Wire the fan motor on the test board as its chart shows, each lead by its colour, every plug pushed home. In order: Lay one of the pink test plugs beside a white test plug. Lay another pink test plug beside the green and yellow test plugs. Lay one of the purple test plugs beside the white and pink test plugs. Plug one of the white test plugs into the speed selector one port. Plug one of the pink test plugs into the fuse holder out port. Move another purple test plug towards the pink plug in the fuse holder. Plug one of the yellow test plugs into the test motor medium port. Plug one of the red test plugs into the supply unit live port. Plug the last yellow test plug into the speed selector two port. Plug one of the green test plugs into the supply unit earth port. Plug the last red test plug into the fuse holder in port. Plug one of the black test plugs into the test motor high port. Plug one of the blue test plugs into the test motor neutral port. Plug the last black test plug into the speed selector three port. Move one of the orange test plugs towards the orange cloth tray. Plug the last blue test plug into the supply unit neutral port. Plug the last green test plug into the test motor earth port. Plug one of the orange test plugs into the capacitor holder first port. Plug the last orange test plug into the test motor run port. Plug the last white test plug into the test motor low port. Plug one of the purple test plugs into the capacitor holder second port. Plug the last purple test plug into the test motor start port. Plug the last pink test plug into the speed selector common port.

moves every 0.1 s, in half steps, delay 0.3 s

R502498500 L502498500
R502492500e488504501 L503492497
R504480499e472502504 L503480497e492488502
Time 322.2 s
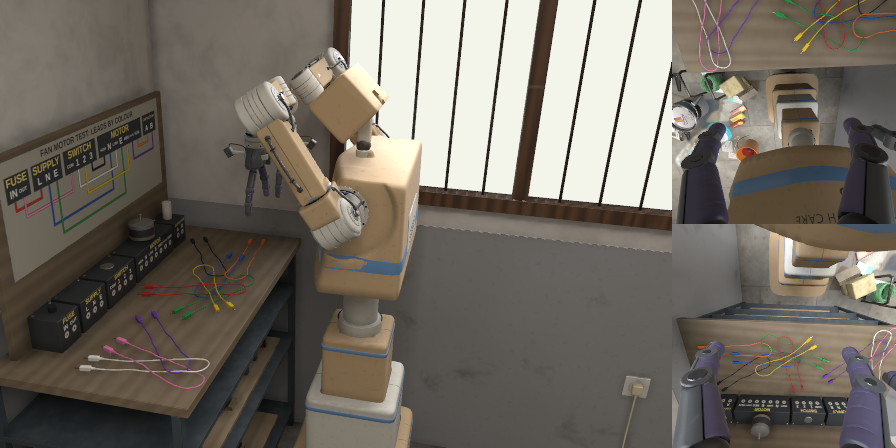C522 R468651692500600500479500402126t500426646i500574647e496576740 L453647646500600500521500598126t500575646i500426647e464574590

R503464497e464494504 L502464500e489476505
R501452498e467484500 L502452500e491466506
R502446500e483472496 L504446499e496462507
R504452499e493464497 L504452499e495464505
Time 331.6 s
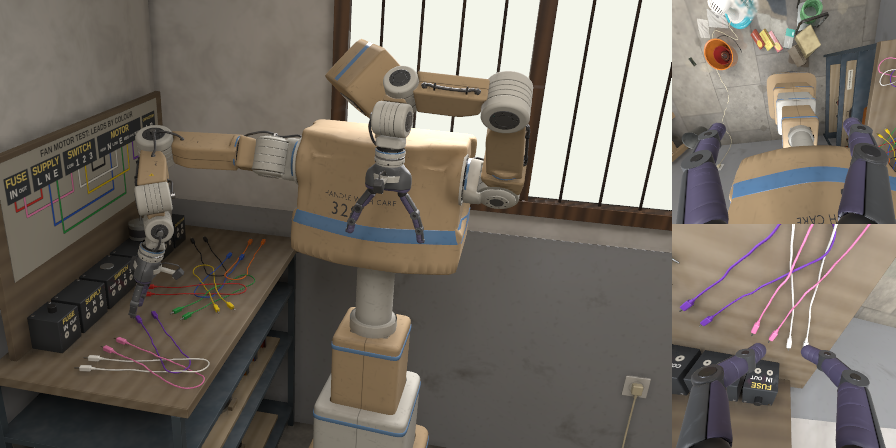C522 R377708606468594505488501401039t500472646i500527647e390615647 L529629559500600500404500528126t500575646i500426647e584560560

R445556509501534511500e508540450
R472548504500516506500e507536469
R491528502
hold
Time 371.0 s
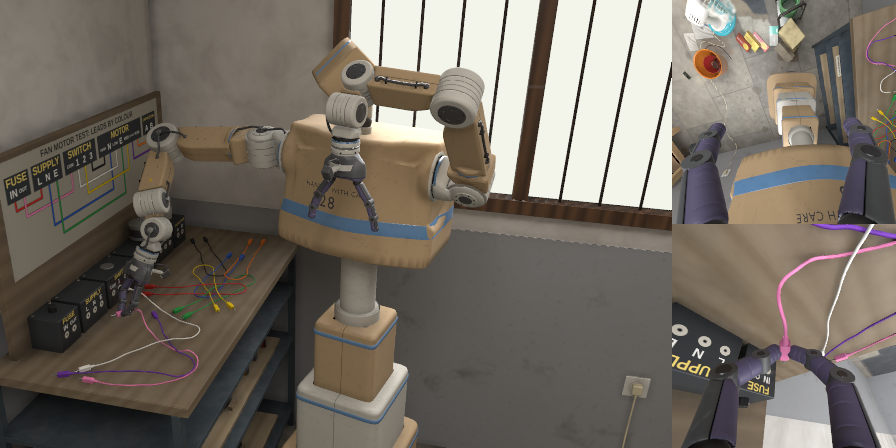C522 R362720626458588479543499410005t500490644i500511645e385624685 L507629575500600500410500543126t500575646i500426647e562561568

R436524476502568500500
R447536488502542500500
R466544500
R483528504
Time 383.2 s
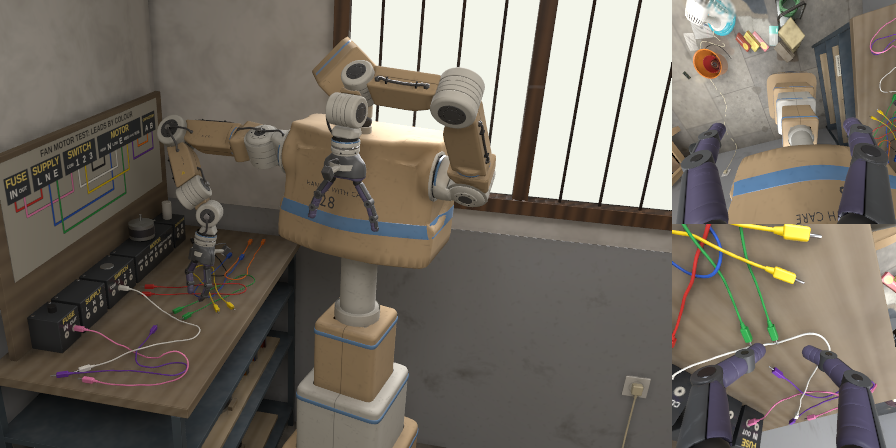C522 R410722658484597482576500435040t500471646i500528646e395617711 L507629575500600500410500543126t500575646i500426647e562561568

R542496537494404499500
R542500537496404500500
R542502535496408500500e507492505
R535516530498428498500e495508495
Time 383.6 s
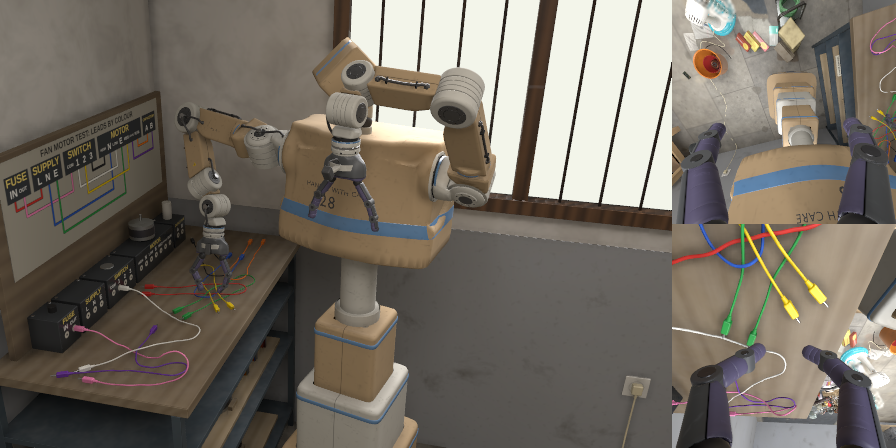C522 R419721666500596474600500500040t500471646i500528646e403611720 L507629575500600500410500543126t500575646i500426647e561561568

R526528521498454498500e478518479
R515520512500476500500e479514477
R507506505
hold
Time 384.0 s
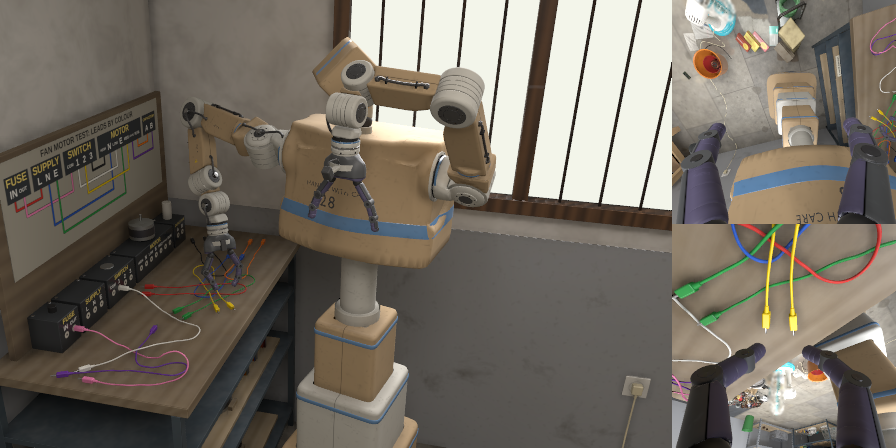C522 R427724673516596476583500556040t500471646i500528646e402611719 L507629575500600500410500543126t500575646i500426647e561561568

hold
R502498500
R502500500t500504500i500496500
R502514500
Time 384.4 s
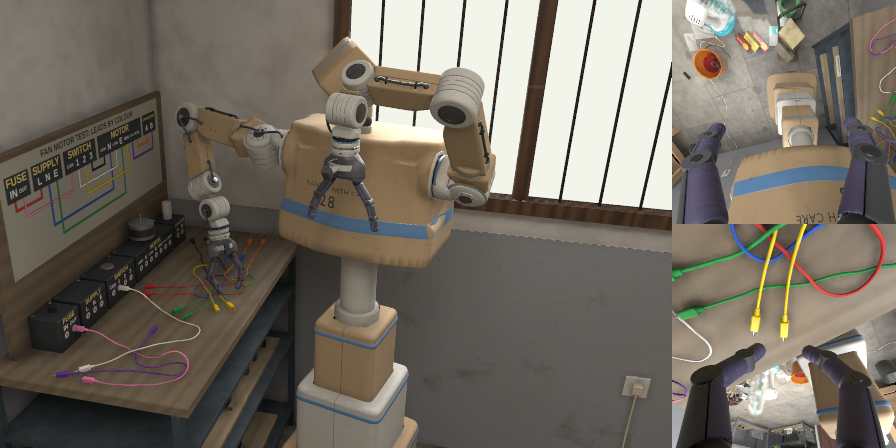C522 R428726673518596477579500562040t500471646i500528646e401612718 L507629575500600500410500543126t500575646i500426647e562561568

R504530500498500500500t500505500e472522466
R504536500t500504500i500496500e465528454
R504538500500502500500t500504500e467532454
R502534500t500504500i500496500
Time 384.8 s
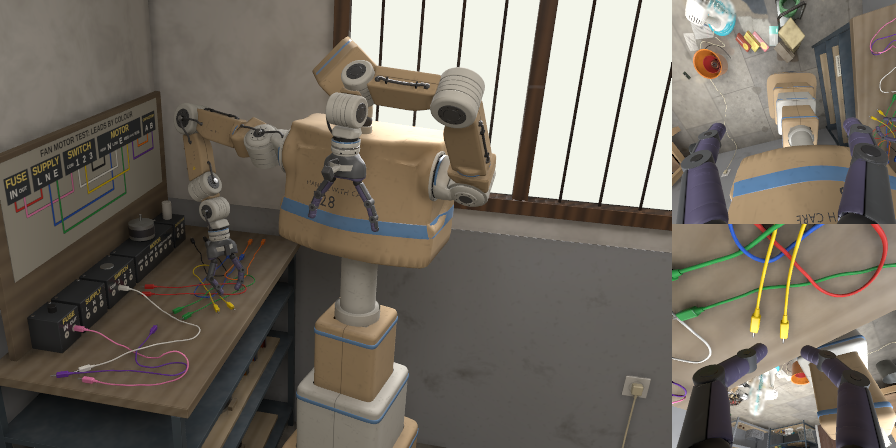C522 R428728673518596477579500561034t500475646i500525646e398614714 L507629575500600500410500543126t500575646i500426647e561561568

R504526500t500504500i500496500
R504516500t500504500
R504508502t500504500i500496500
Rt500504501i500496501
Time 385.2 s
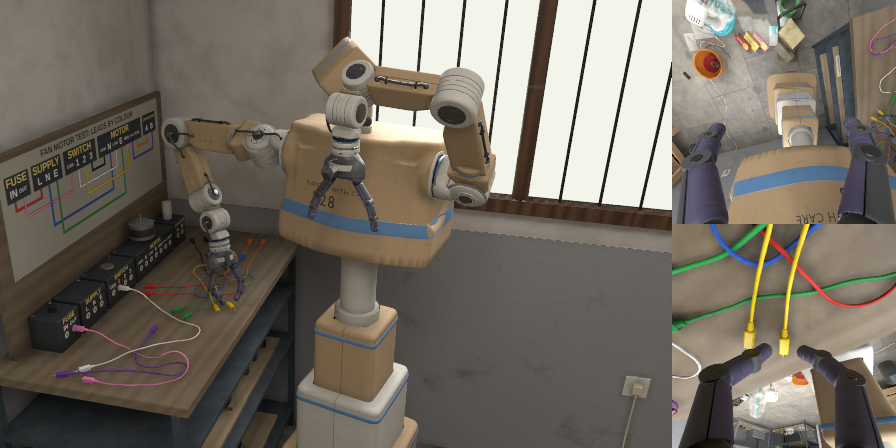C522 R428737673518595477579500561024t500480646i500521646e392621706 L507629575500600500410500543126t500575646i500426647e562561568

hold
Rt500505500i500496500
Rt500506500i500495500
Rt500507499i500495500
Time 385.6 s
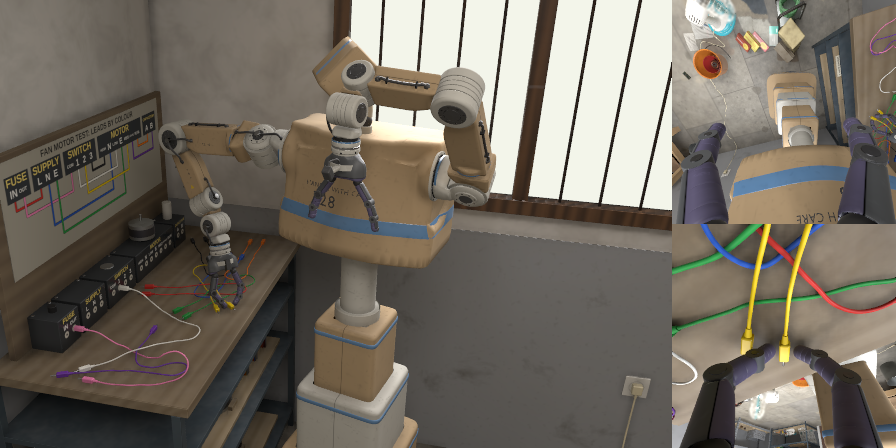C522 R428738673517595476580501561018t500483646i500517647e392622705 L507629575500600500410500543126t500575646i500426647e561561568

Ri500495500
Rt500503499i500499499
Rt500513494i500482492
R506500503t500526486i500466479
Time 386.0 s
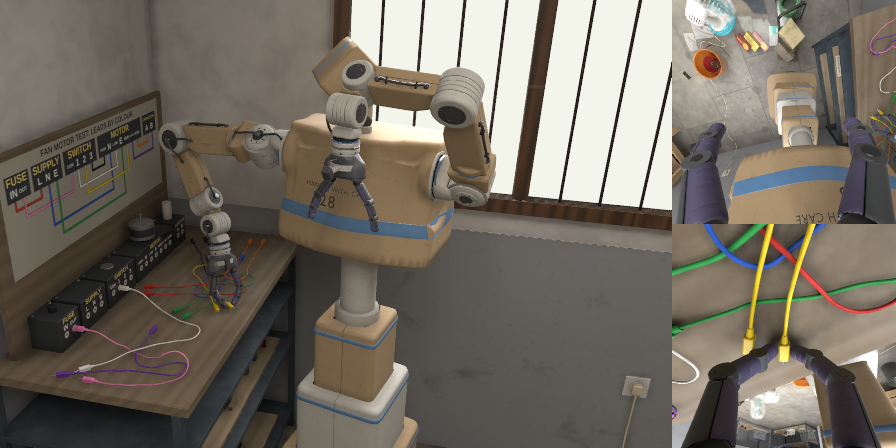C522 R428738673517595476580501561010t500487647i500513647e392622705 L507629575500600500410500543126t500575646i500426647e561561568

R506478503t500535477i500455465e505482513
R502450502502502498500t500533478e515452528 Le498500498
R492426515500520498500t500528483i500460472e529422544
R482416532500540498500t500522488i500466479
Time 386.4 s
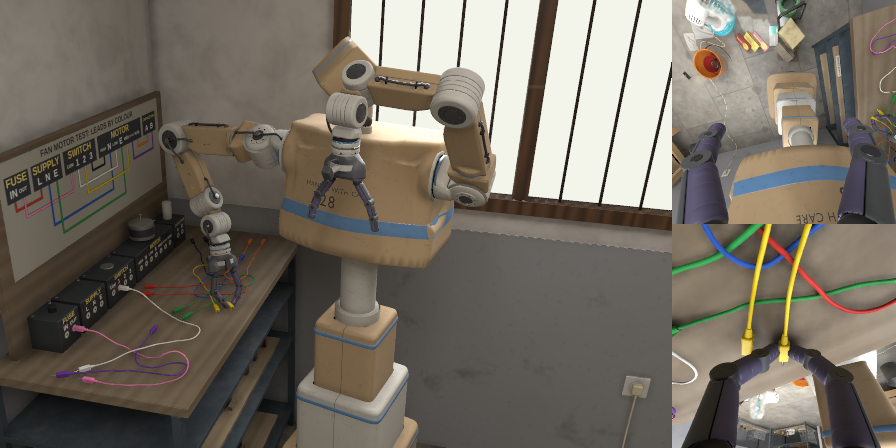C522 R428738673518596476580500561006t500489646i500511646e393620706 L507629575500600500410500543126t500575646i500426647e561561568

R468434551500560500500
R456464567500574500500t500526485i500461474
R449486576498580500500t500529482i500458469
R449496574498578502500t500532480i500455465e533486528
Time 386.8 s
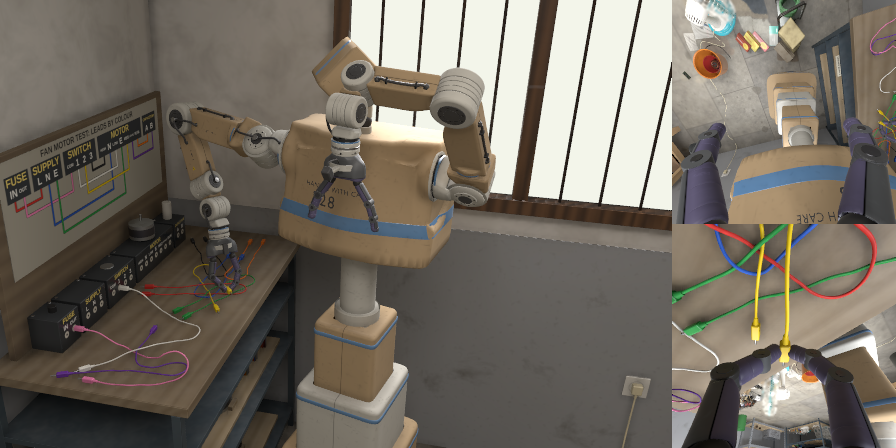C522 R425723678514596474590499543005t500490645i500511646e401603716 L507629575500600500410500543126t500575646i500426647e562561568

R451498575500578502500e535492530
R453496573500576502500e533494528
R451496575500578502500e531496526
R451498573500578502500e542498533
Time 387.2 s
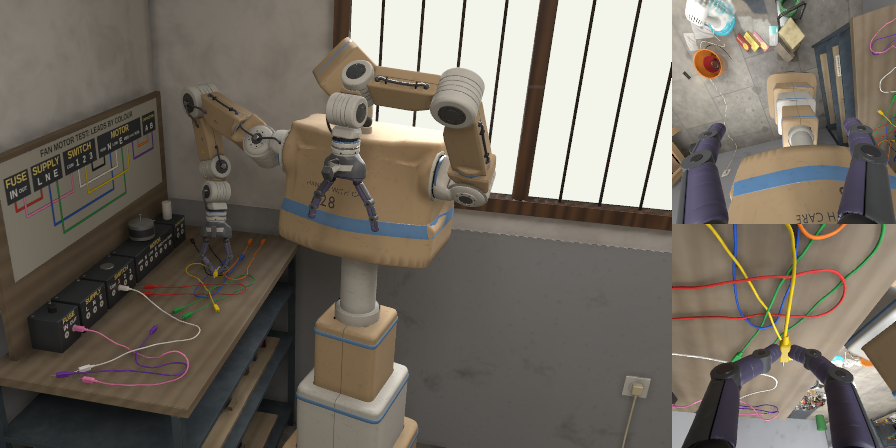C522 R413720694496595470599499485005t500490645i500511646e409598722 L507629575500600500410500543126t500575646i500426647e561561568

R449498572500578502500e543500531
R451498573500576500500e532500522
R449496572502578500500
R449496570502578502500
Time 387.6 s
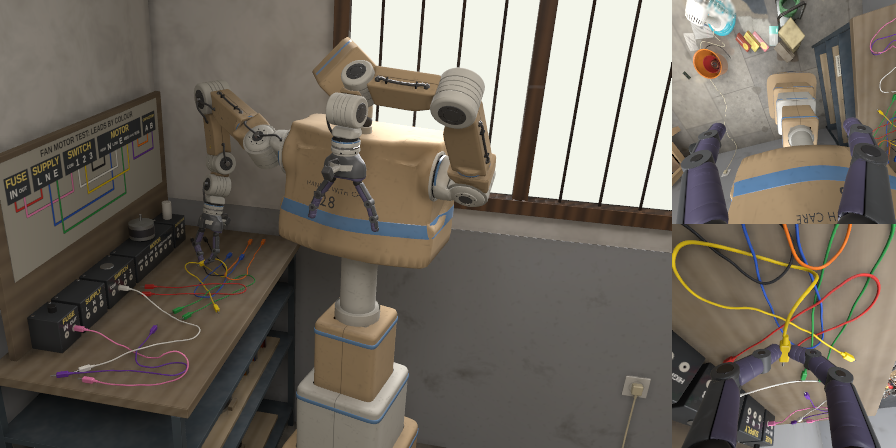C522 R401720710479595477573500432005t500490645i500511646e417597729 L507629575500600500410500543126t500575646i500426647e561561568

R447498570502578502500
R445500570502576502500
R441510571502562502500
R439524569500544500500e484546502
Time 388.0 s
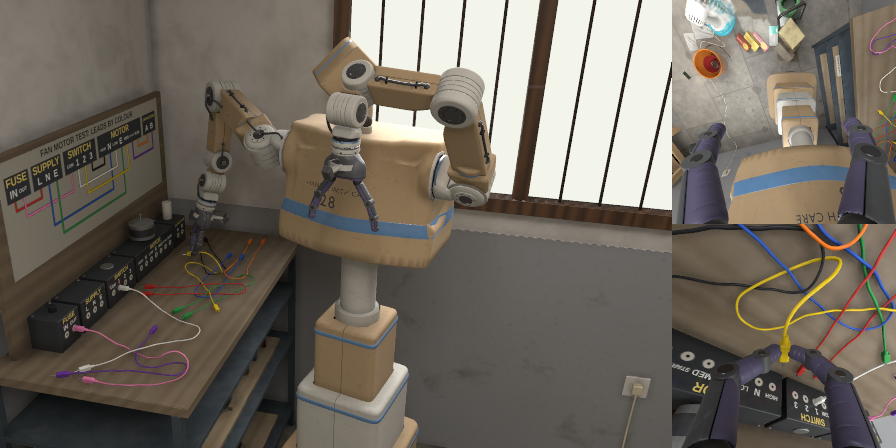C522 R389720726470595493523500403005t500490645i500511646e420598731 L507629575500600500410500543126t500575646i500426647e561561568

R448538548500524500500e491558507
R467544522e512566518
R485530506e516552516
R500508500502500500500
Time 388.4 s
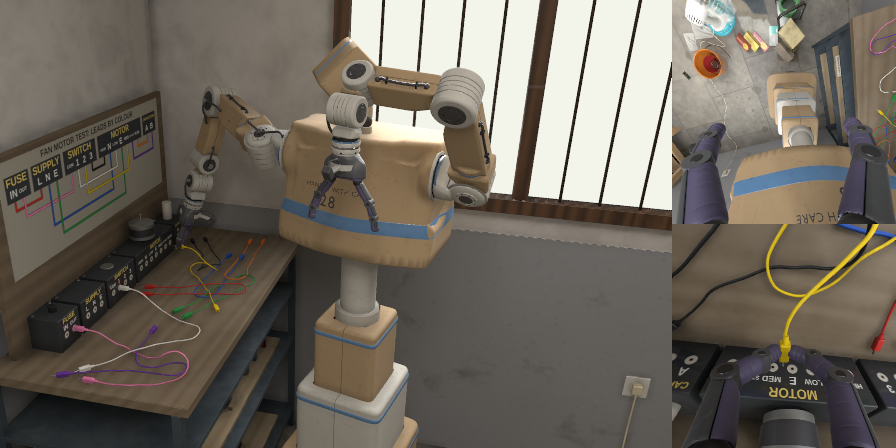C522 R376725742470595506482500402005t500490645i500511646e418607732 L507629575500600500410500543126t500575646i500426647e561561568

Rt500529482i500456467
R502496500t500524486i500462475
Rt500519491i500469482
Rt500514494i500476488
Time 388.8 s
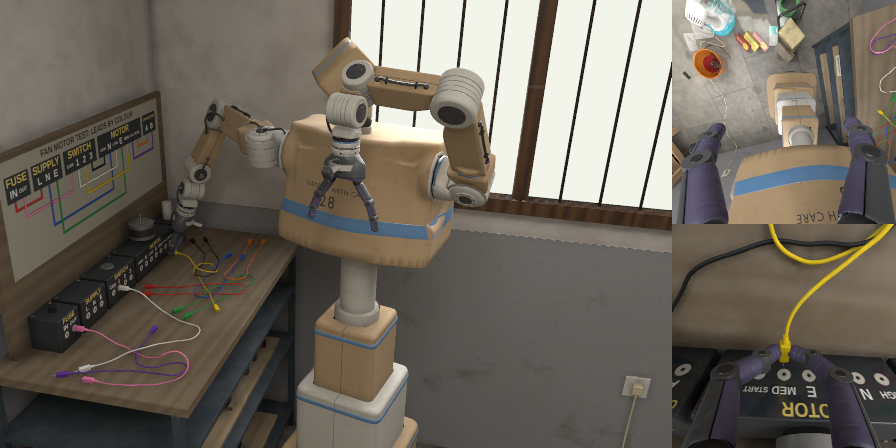C522 R372730743469595507481501402005t500490645i500511646e420613734 L507629575500600500410500543126t500575646i500426647e562561568

Ri500476487
R500494498500502502500t500515493
R496494498500502504500e509504505
R494494499500500504500e513508508
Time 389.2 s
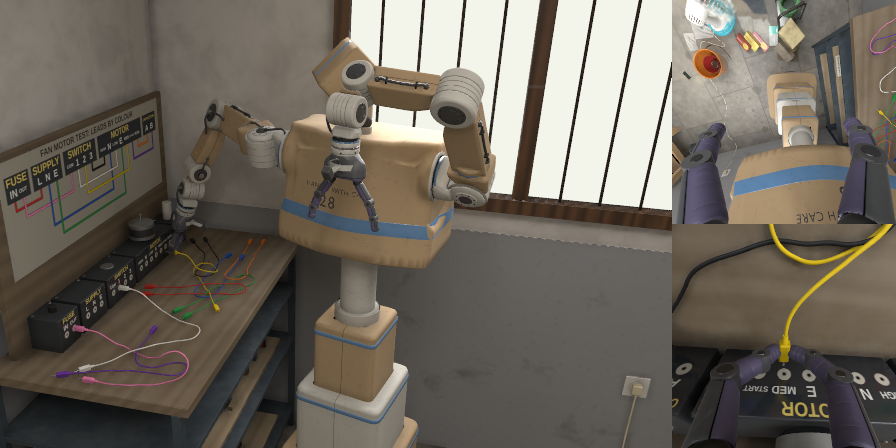C522 R372730743469595507481501402006t500489646i500511646e420613734 L507629575500600500410500543126t500575646i500426647e561561568

R490494501e505514505
R483496504e504514502
R477498505e504518502
R481498504
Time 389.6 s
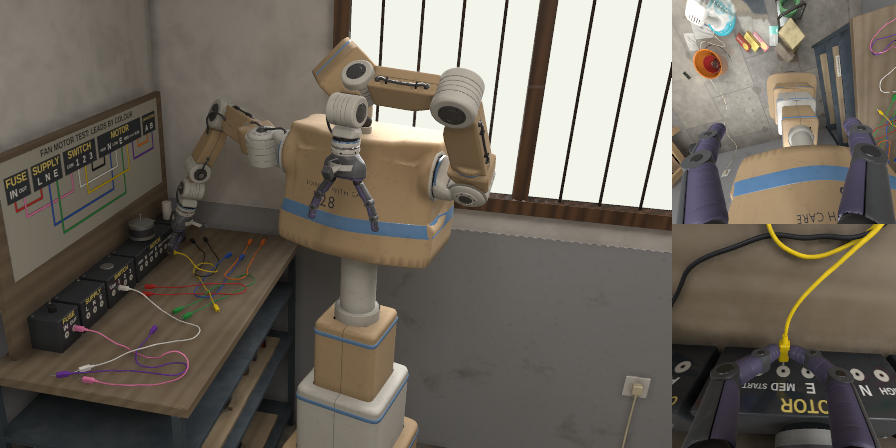C522 R371730743467594507481500402006t500489646i500511646e422614735 L507629575500600500410500543126t500575646i500426647e562561568

R488496503
R492496501t500519491i500472484
R490498501t500522488i500467480
R488498501t500525486i500463476
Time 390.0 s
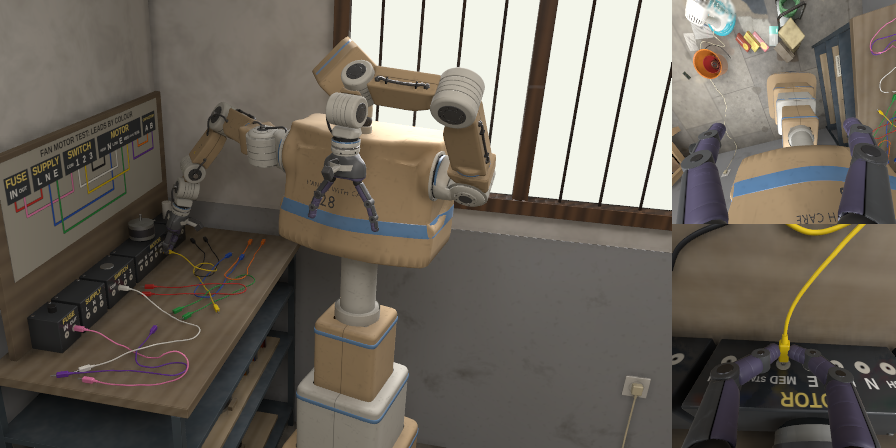C522 R367730744468594507481500402006t500489646i500511646e422617735 L507629575500600500410500543126t500575646i500426647e561561568

R486498502t500528483i500460471
R482498502t500531481i500457467
R480500502t500532480i500455465e496516498
Re498516500
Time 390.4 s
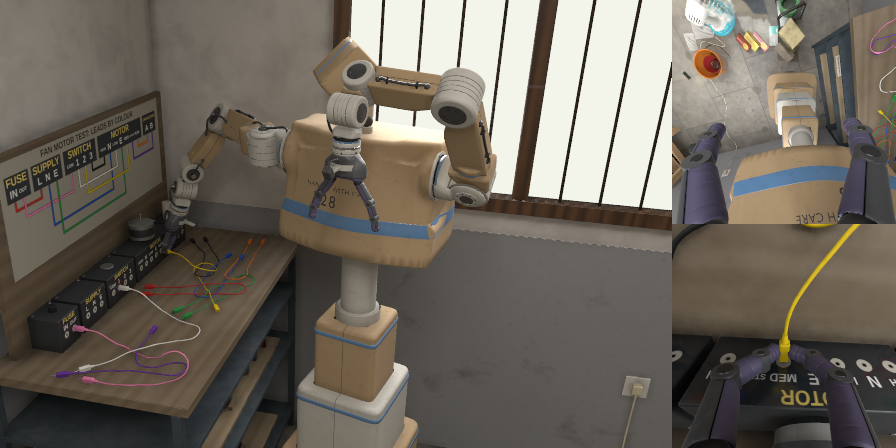C522 R365730744468595507480500402005t500489646i500511646e420618734 L507629575500600500410500543126t500575646i500426647e561561568

R482498502t500532479i500456467
R482500502
hold
R484500500
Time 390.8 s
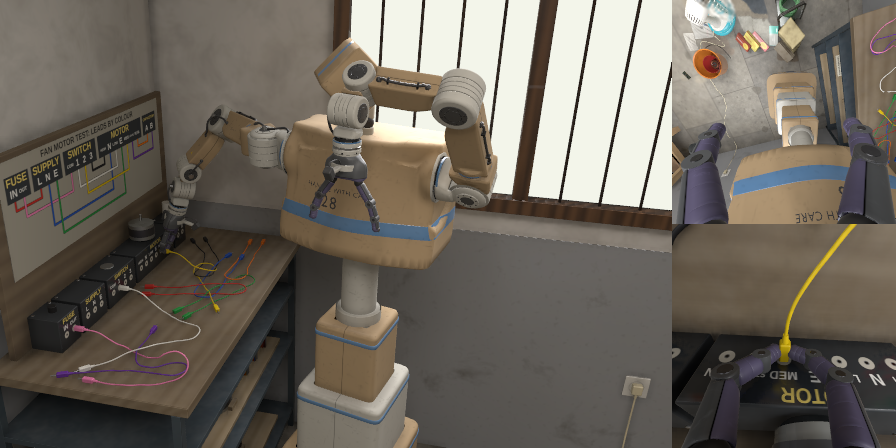C522 R365730744469595507480500402005t500490645i500511645e421619734 L508629575500600500410500543126t500575646i500426647e561561569

R494498499
R504496498500500504500
R506498499
hold
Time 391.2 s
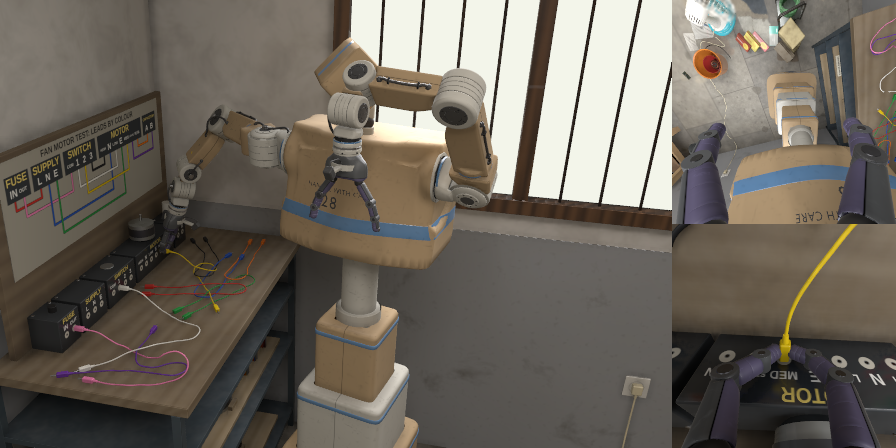C522 R365730744468595507480500402005t500490645i500511646e421619734 L508629575500600500410500543126t500575646i500426647e561561569

R504496498
hold
Rt500528483i500460473
Rt500523487i500467480
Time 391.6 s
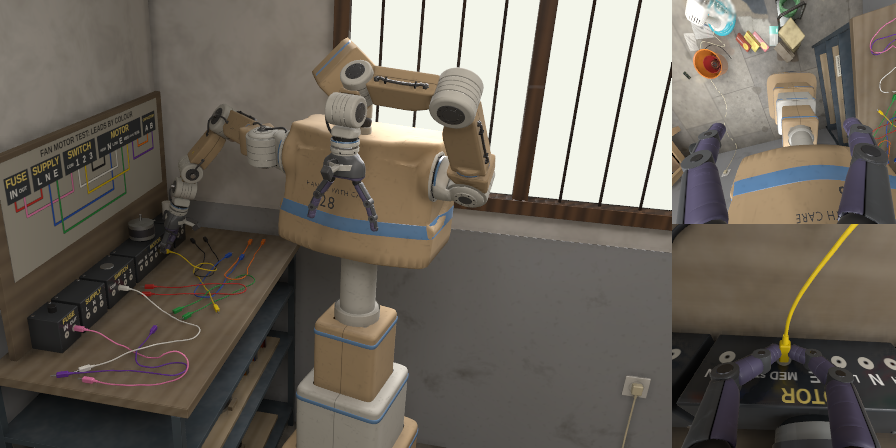C522 R365730744467594506480500402005t500490645i500511646e422618735 L507629575500600500410500543126t500575646i500426647e561561568

Rt500513494i500481491
Rt500501499i500498499
R504496500t500498500i500501500
R504496500t500497500i500503500
R508486499t500492500i500508500
R518466498t500483500i500517500
R524450481t500487500i500513500
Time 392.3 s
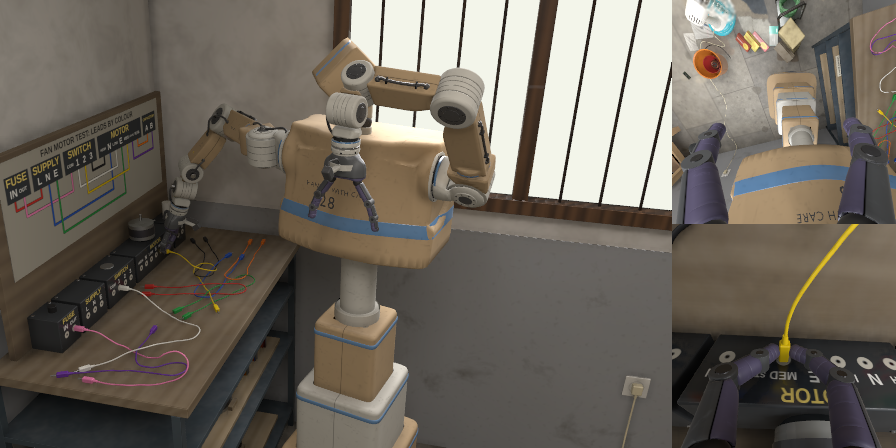C522 R365730744467594506480500402010t500487646i500513646e423618735 L507629575500600500410500543126t500575646i500426647e562561568

R524444451500498500500t500493500
R517454425500496500500i500502500
R503478408498492498500
R492498398498486498500
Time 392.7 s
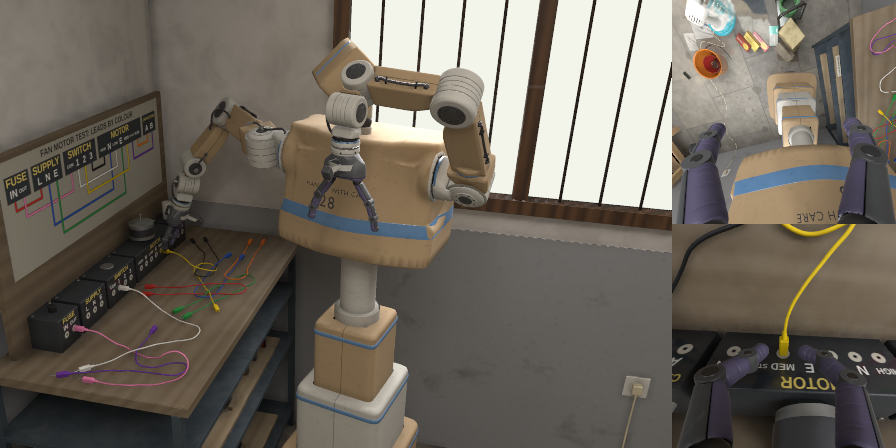C522 R369722741467594507480500402039t500472646i500527646e426609736 L507629575500600500410500543126t500575646i500426647e562561568

R490504398500486498500
R490502396498486498500
R490502396498486498500
R490504396500486498500
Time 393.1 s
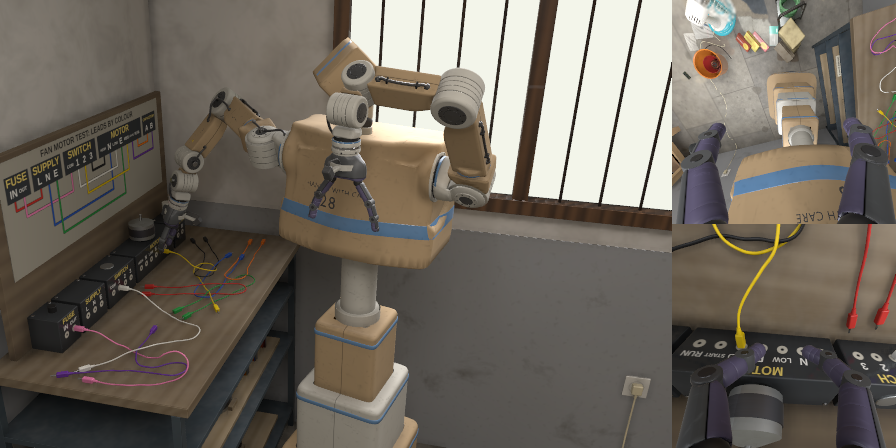C522 R369719720468595504488500401040t500471646i500528646e420607733 L507629575500600500410500543126t500575646i500426647e561561568

R490506400500486498500
R492514414498488498500
R497528443500492498500
R499528472
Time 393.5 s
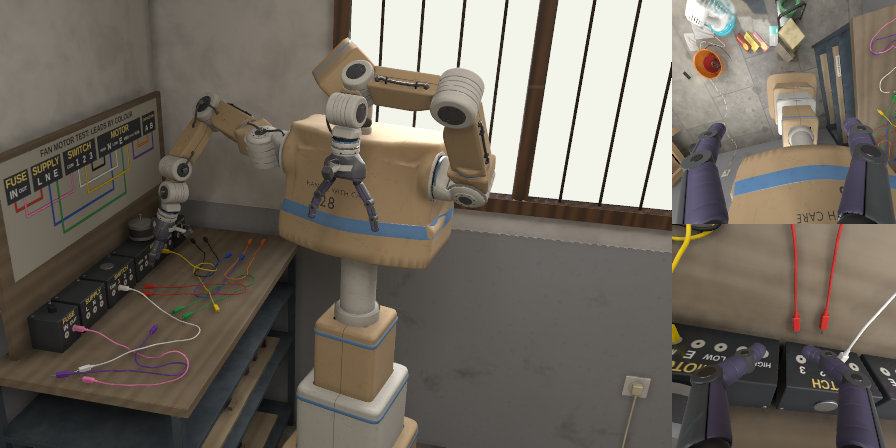C522 R366720697469595501499500400040t500471646i500528646e408610724 L507629575500600500410500543126t500575646i500426647e562561568

R501512492
hold
hold
hold
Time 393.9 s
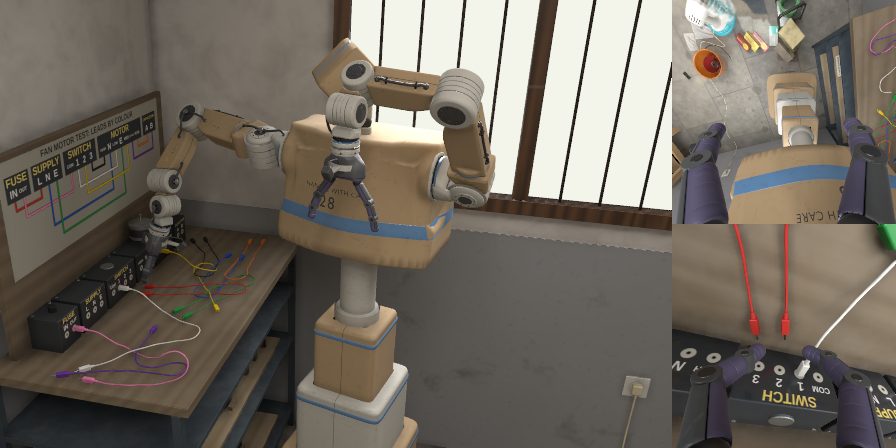C522 R365726686471596500503501400040t500472646i500528646e401614718 L507629575500600500410500543126t500575646i500426647e562561568

R504514500498498500500t500504500i500496500
R504532500
R504538502500498500500t500504500i500496500
R504536502500498500500t500504500i500496500
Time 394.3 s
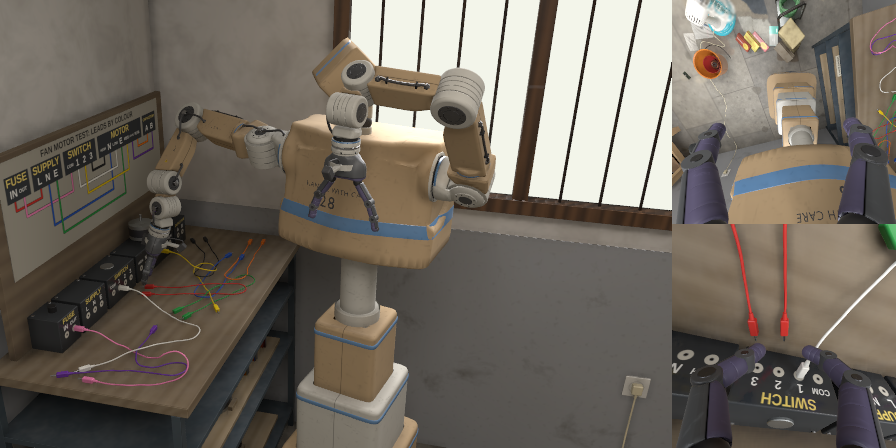C522 R365726686471596499504500400040t500472646i500528646e400615718 L507629575500600500410500543126t500575646i500426647e562561568

R502530500t500504500i500496500
R502524500t500504500i500496500
R504514500t500504500i500496500
R504506500t500504500i500496500
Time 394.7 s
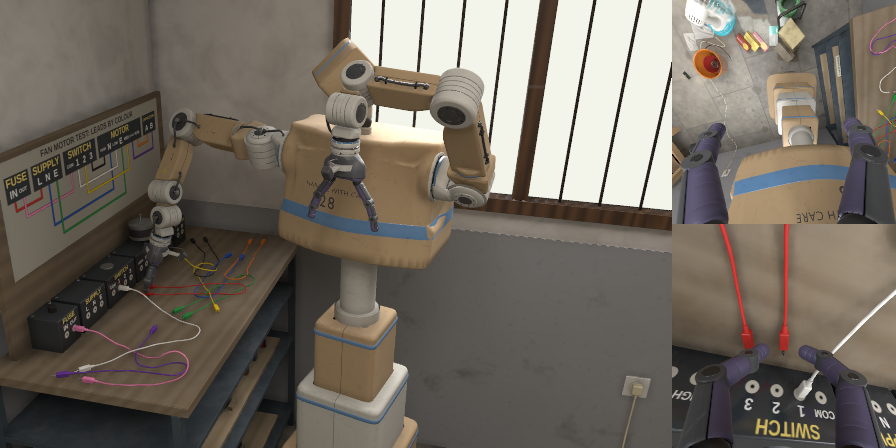C522 R365735686471596498505500400029t500477646i500523646e396618712 L507629575500600500410500543126t500575646i500426647e562561568

Rt500504500i500496500e493500489
Rt500504500i500496500
Rt500504500i500496500
Rt500504500i500496500
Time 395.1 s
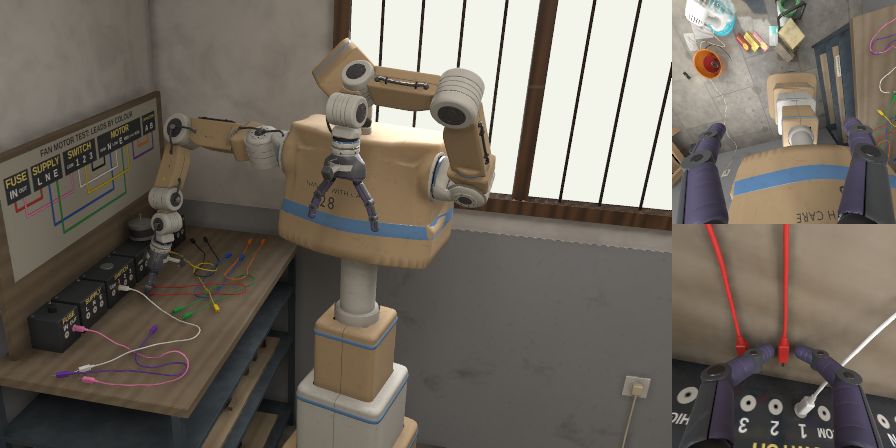C522 R365738686471596498505500400020t500482646i500518646e395619710 L507629575500600500410500543126t500575646i500426647e562561568

Rt500504500i500496500
Rt500505500i500496500
Rt500505500i500496500
Rt500501500i500499500
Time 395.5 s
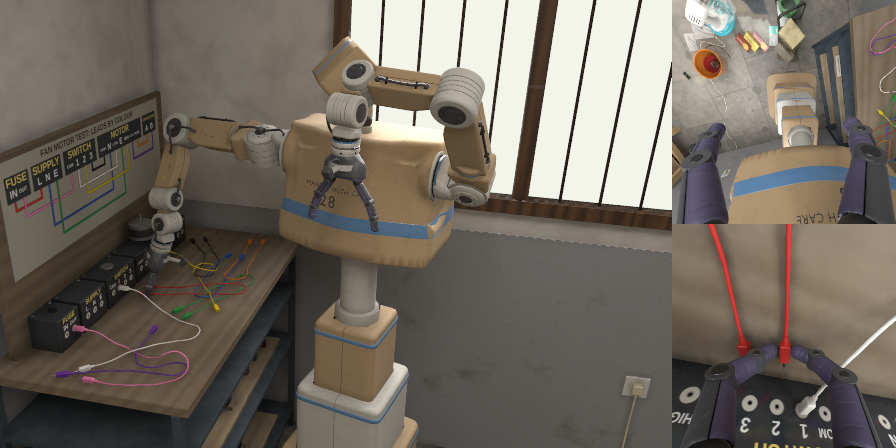C522 R365738687471596499505500400012t500485646i500514646e394619709 L507629575500600500410500543126t500575646i500426647e561561568

R502496496t500513494i500481491
R502474498t500526485i500464477e509484513 Le498500504
R500446498498500500500t500529482i500460472e521470529
R500422482498506500500t500522488i500468480
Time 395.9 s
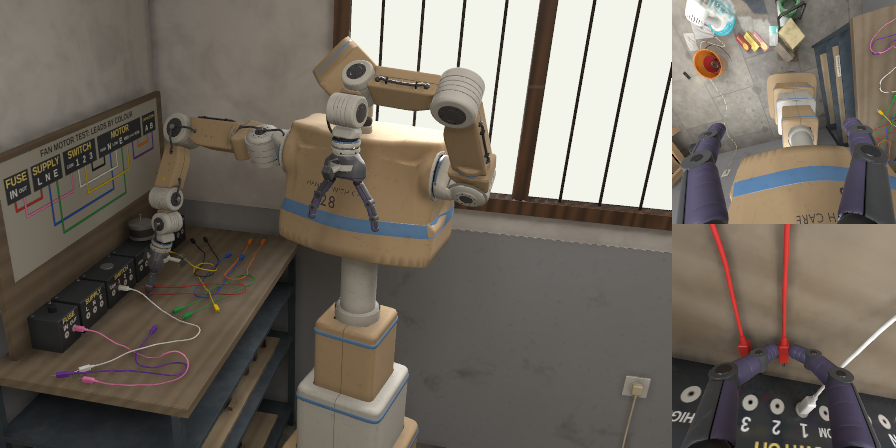C522 R365738686471596499505500400008t500487646i500511646e394619709 L507629575500600500410500543126t500575646i500426647e561561568

R495414459498512502500t500520489i500469481
R488436428500514502500t500523487i500465477
R481468403502516502500t500526484i500461473
R477486386502520502500t500529482i500458469
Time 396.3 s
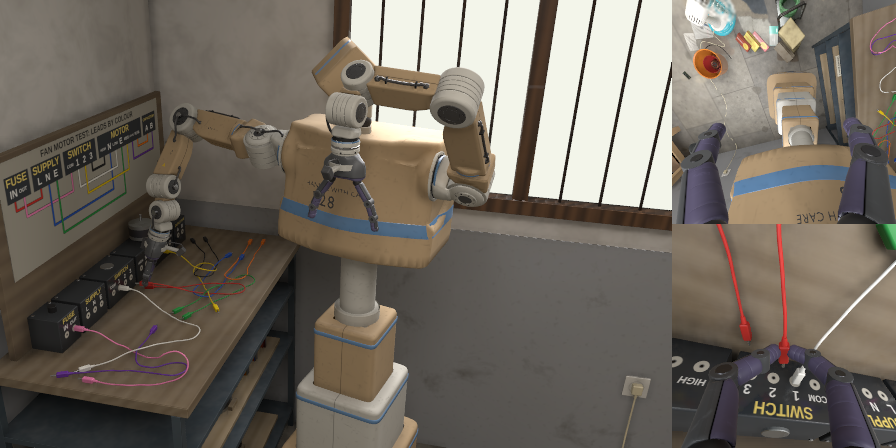C522 R364723682471596498501498400006t500489645i500511646e399613716 L507629575500600500410500543126t500575646i500426647e562561568

R477494386500520502500t500530480i500456466
R481496389500518502500t500528482i500459469
R483498393502516502500t500525486i500462474
R476510396500514502500t500519490i500469481
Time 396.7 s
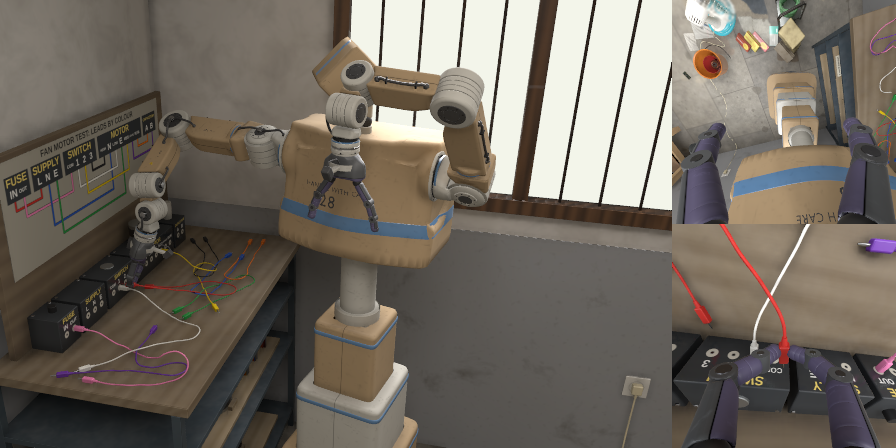C522 R359720659470595503487499401005t500489645i500511646e389620700 L507629575500600500410500543126t500575646i500426647e561561568

R471526410500512502500t500514493i500475487
R470538448
R476542485t500519491i500471483e501520460
R486528502t500522488i500467479
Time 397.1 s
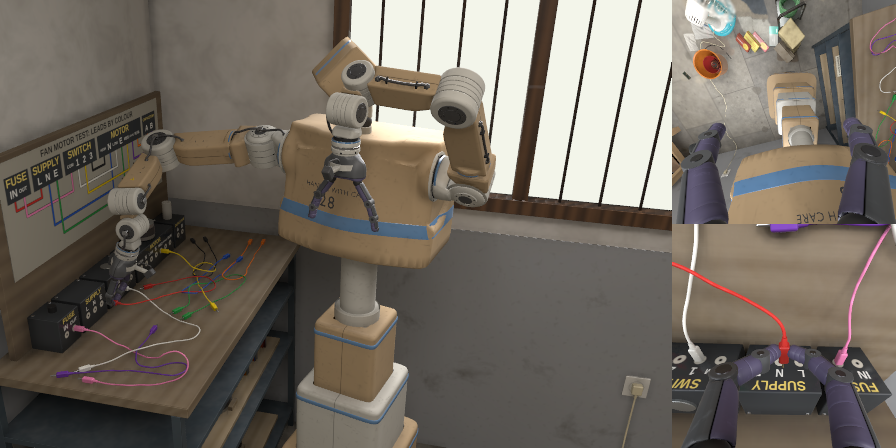C522 R353723637470595507476499403006t500489645i500511646e384628677 L507629575500600500410500543126t500575646i500426647e562561568

R498506504t500525486i500463475
R503498504500500502500i500464476
Rt500519491i500472484
R502496502t500514494i500479489
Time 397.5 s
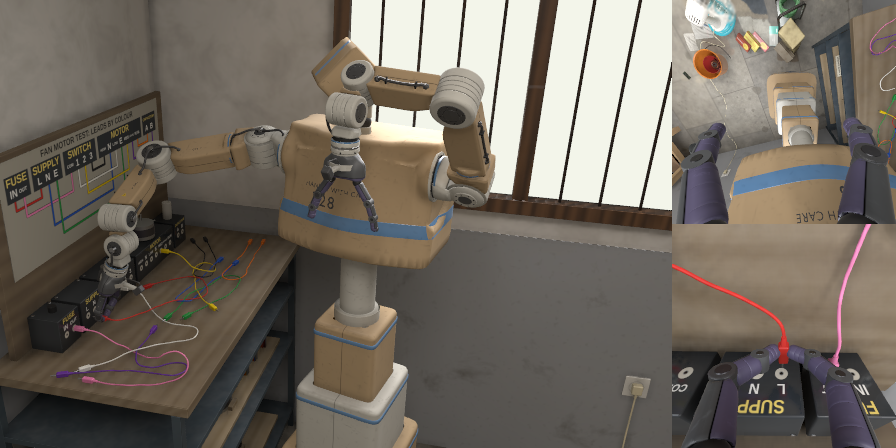C522 R350730635469595507476499403006t500488645i500510645e384631672 L507629575500600500410500543126t500575646i500426647e562561568

R493494505500498500500
R483494508500496498500
R477496507
R477496507
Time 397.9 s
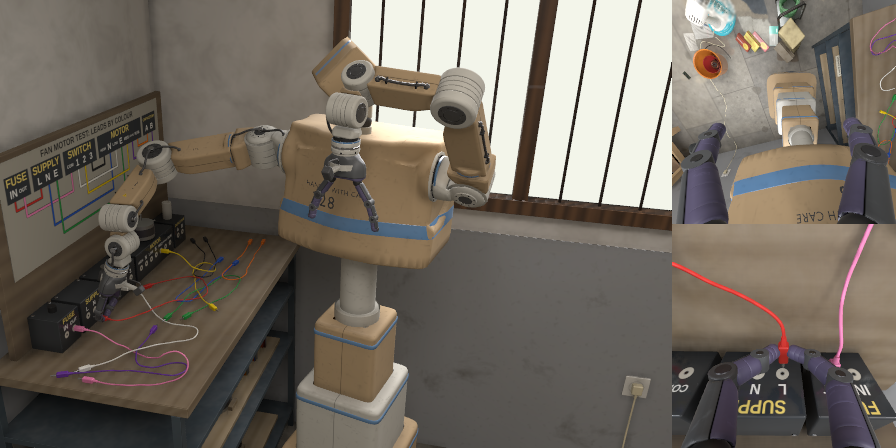C522 R349729635469595507477499403006t500488645i500510646e384631672 L507629575500600500410500543126t500575646i500426647e562561568

R483496506
R489496505t500517492i500476487
R487498505t500520490i500472484
R489500505t500523488i500468480
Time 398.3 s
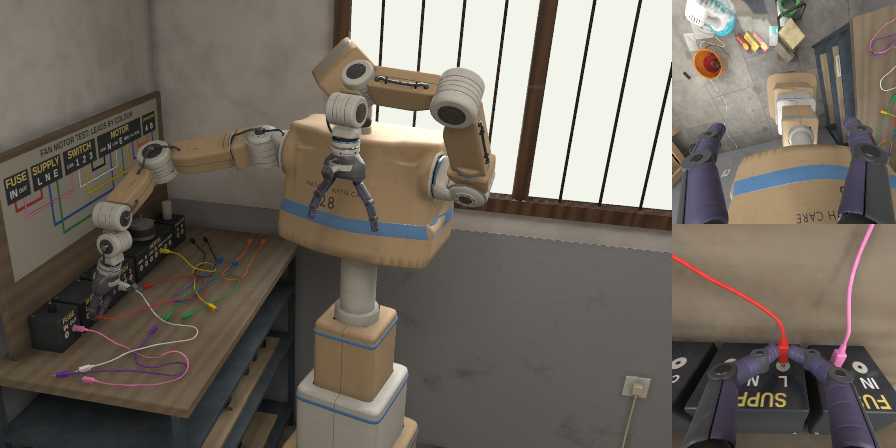C522 R345729636470595506478500402006t500488645i500510645e384631672 L507629575500600500410500543126t500575646i500426647e562561568

R487498507t500526485i500464476
R485498508t500529483i500460472
R481500508t500531480i500457467
R477500509
